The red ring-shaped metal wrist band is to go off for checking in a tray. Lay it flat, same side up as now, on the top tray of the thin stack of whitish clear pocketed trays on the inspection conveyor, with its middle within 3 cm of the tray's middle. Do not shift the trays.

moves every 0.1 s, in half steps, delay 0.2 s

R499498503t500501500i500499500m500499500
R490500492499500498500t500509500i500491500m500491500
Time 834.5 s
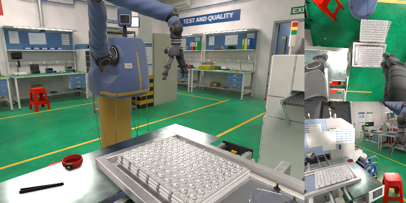C513 R533534565500600500572500569152t500408677i515590678m485590678e429419545

R476504475496502498500t500512500i500488500m500488500
R460510455496504498500t500511499i500489499m500489499
R447514437497504495500t500508499i500490499m500490499e438520477
R440516427495506496500t500507500i500489500m500489500e425522476
R435516423495506496500t500506500i500488500m500488500e425526476
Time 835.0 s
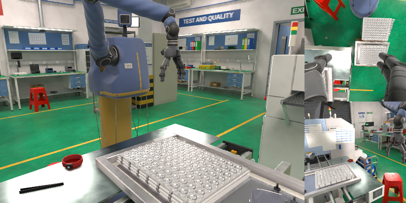C513 R527536557501600498573500568133t500421677i515577678m485577678e422421543

R434518421495506496500t500506500i500488500m500488500e421528476
R434518421492506496500t500507500i500488500m500488500e420530479
R434518421491506494500t500508500i500489500m500489500e420534482
R433518420492506496500t500508500i500495500m500495500e418536483
R432518418492506496500t500509500i500496500m500496500e421536486
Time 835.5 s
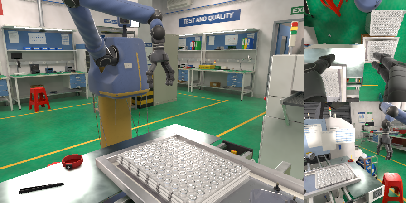C513 R509542535506600494577499564105t500431677i515559678m485559678e400428536

R433518420491508494500t500509500e420538489
R433518420491508494500t500500501i500496500m500496500e421542491
R434518421491508494500t500506500i500491500m500491500e425544493
R433518420491508494500t500503500i500501500m500501500e422566485
R431518421491508494500t500503499i500500501m500500501e419578485
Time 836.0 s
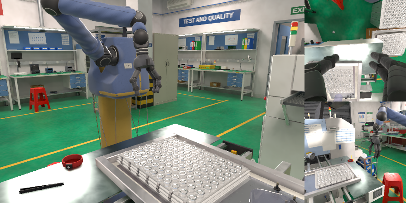C513 R491548511512598487581498559090t500440677i515553678m485553678e378438533

R431520421491508494500t500501500i500504500m500504500
R433518420489508495500
R434516421489506495500
R434516421491506494500e440570500
R433518420492508496500
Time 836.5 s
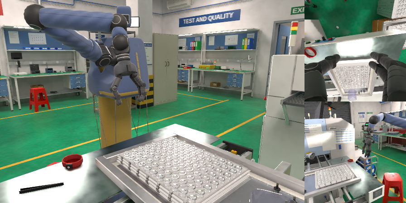C513 R473554488516596480585497553086t500445677i515553678m485553678e357454531

R433518420492508496500
R436518420491506494500e451560507
R434516421491506494500e454562507
R434516421492506496500e460554508
R436516420494506495500e467556505
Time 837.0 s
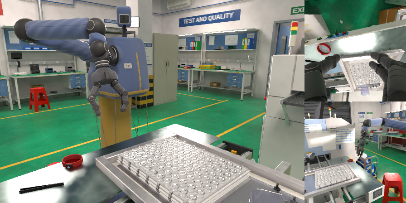C513 R455559464520594473587495548086t500445677i515553678m485553678e341471533

R436518420494506495500
R433520420493506497500
R435522423493504497500
R438530424
R448542438
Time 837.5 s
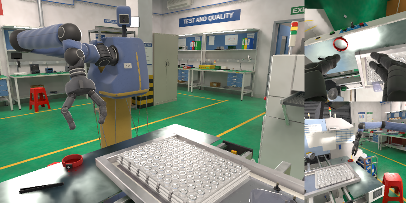C513 R437566441523592468589493544086t500445677i515553678m485553678e332483535

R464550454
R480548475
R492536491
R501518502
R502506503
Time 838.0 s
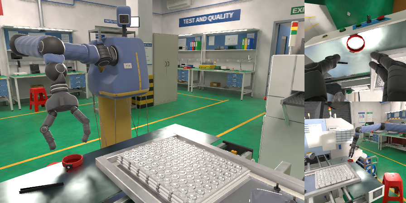C513 R426579427523592467590493544086t500445677i515553678m485553678e332488534

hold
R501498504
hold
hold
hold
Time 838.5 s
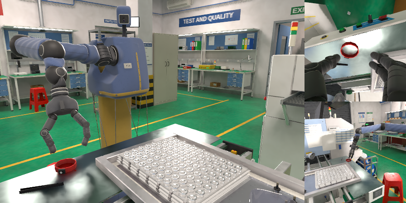C513 R426581427523591467590493544086t500445677i515553678m485553678e331490534

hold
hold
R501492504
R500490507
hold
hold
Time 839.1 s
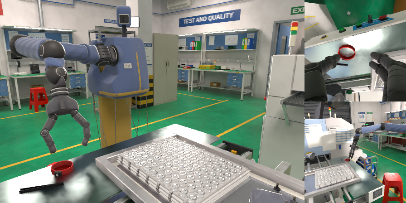C513 R426581427523591467590493544086t500445677i515553678m485553678e331490534

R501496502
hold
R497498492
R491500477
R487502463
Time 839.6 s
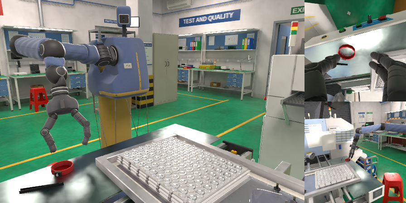C513 R426580427523591467590493544086t500445677i515553678m485553678e331490534

R484502455
R487500460
R491498472
R495498486497502499500
R497496495
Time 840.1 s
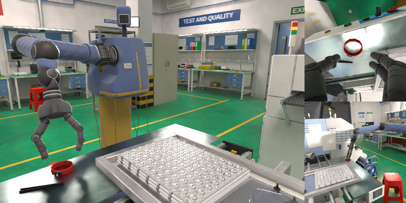C513 R423582417523592467590493544086t500445677i515553678m485553678e337489531

hold
hold
hold
R502510503
R502526503
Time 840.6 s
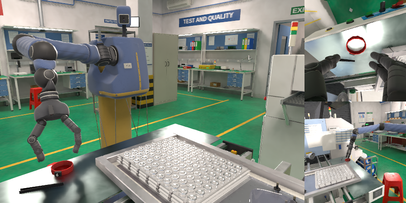C513 R422582414523591466590493543086t500445677i515553678m485553678e337489531

R501534504
R500536507
R500530507e507522493
R501520504e507518495
R499510506500500500500e510514493
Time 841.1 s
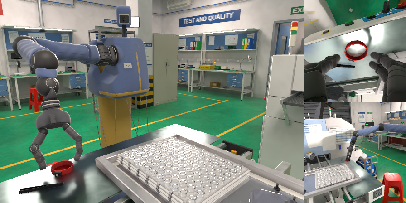C513 R423591415523591466590493543086t500445677i515553678m485553678e338491530

R501498504
hold
hold
R499496503t500504500i500496500m500496500
Rt500512500i500488500m500488500
Ri500488500m500488500
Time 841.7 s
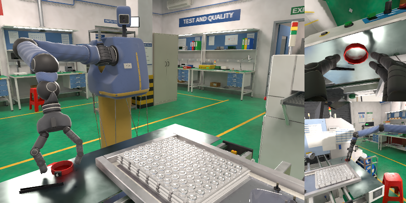C513 R423593415523591466590493543086t500445677i515553678m485553678e338494530

Rt500501500i500499500m500499500
Rt500506499i500495500m500495500
Rt500512498i500491499m500492499
R499492503t500518497i500486498m500486498
R499478503t500515497i500486498m500490498
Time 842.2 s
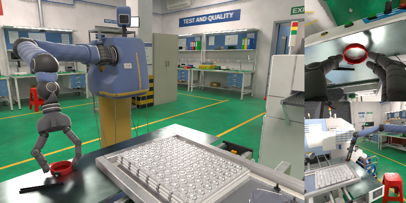C513 R423593415523591466590493543069t500454677i515545678m485545678e338494530

R502460503i500484498m500493499
R505438504t500511498i500486498m500496499
R512424504t500508499i500488499m500498500
R541426503t500506499i500489499m500499500e534468486
R573438501t500505499i500490499m500501500e560464474
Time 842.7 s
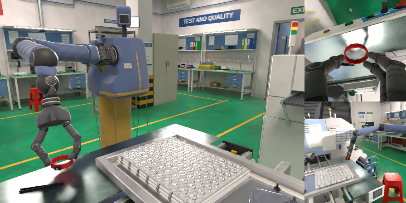C513 R423586415523591466590493543059t500459676i515545678m485535677e337492531

R595462498t500504499i500491499
R605486498m500502500
R607496500t500504500
R607494500t500506499i500489498m500500501
R605494501t500507499i500488498m500499500
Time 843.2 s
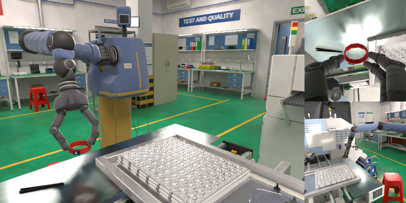C513 R443574414523591466590494543061t500457676i515545678m485536677e351485525

R605496501t500508499m500498500e591492474
R605494501i500490499e593492477
R608494502t500507499i500491499e596496481
R605496501m500501500e600500483
R604494499t500506499i500491499e604502485
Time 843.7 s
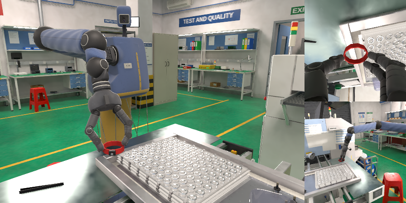C513 R472573414523591467590493543060t500457677i515544678m485535677e374481518

R605494501t500505499i500492499e606506488
R605496501e606508493
R605494501
R602496500t500506499i500490499
R589500502t500507499
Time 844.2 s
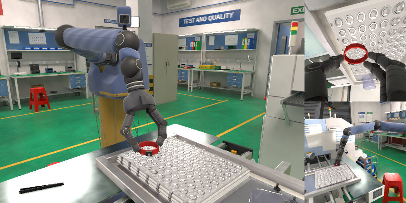C513 R501574413523592467590493543061t500457677i515545678m485536677e401480516

R572502502m500499500
R547506502
R528508502
R512506504
hold
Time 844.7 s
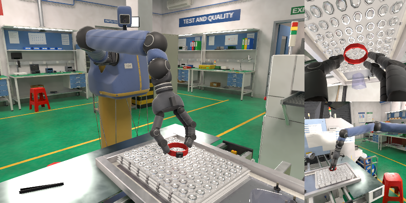C513 R523575413523592467590494543061t500457676i515545678m485536677e424483517

hold
R501496504
R501496504500498500500t500506499i500491499m500501500
hold
hold
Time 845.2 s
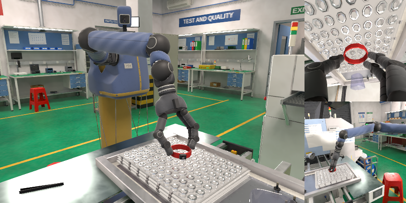C513 R525576413523591466590493543060t500457676i515545678m485535677e426484517

hold
R499496503
R499498503t500507499i500490499
R501508504
R501518504
R499520503500502500500
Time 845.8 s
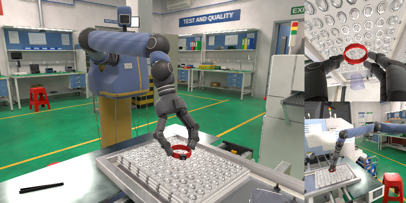C513 R525577413523591467590493544061t500457676i515545678m485536677e426484517

R499518503
R499516506
R499512506
hold
hold
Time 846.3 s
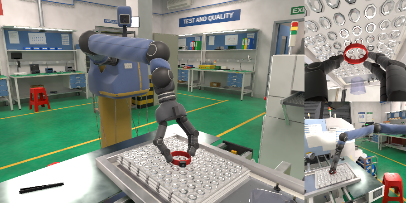C513 R525583413523592467590493543061t500457676i515545678m485536677e426487516

R499498503t500505499i500493499
Rt500502500i500497500
Rt500499500i500501500m500501500
Rt500498500i500502500m500503500
Rt500496500i500503500m500504500
Rt500495500i500504500m500505500
Rt500489500i500511500m500516500
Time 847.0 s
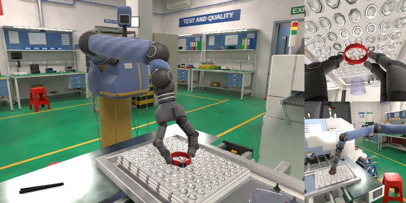C513 R525584413523592467590493543064t500455677i515547678m485537677e426488516

R501494504t500491500i500508500
Ri500504500
Rm500505500
R499494503
R499478503e511494505
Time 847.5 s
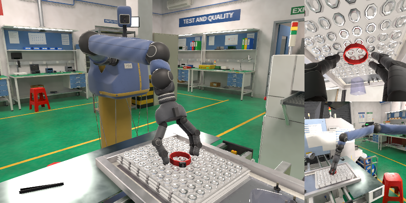C513 R525584413523592467590493543087t500444677i515555678m485553678e426488516

R499458506
R499436506
R501424504
R501416504498500501500
R501418504
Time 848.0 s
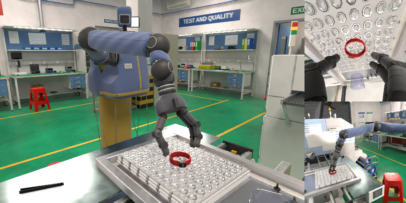C513 R525576413523591467590493543088t500444677i515555678m485554678e425483517

R499432506500500500500
R501446504
R498470504
hold
R499496503
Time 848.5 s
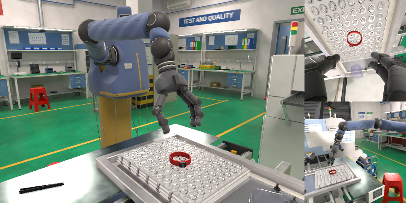C513 R525556413523591466590493544088t500444677i515555678m485554678e426474519

hold
hold
hold
hold
hold
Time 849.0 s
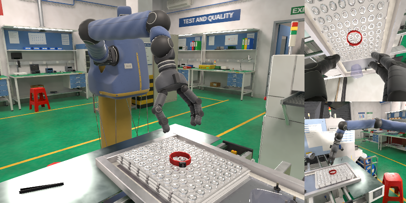C513 R525556413523591466590494544088t500444677i515555678m485554678e426474519

hold
hold
hold
hold
hold
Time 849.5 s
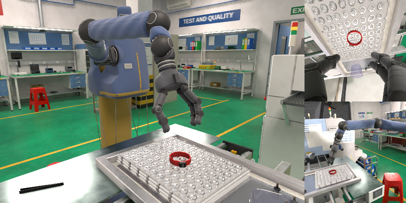C513 R525556413523591466590494544088t500444677i515555678m485554678e426474519

done
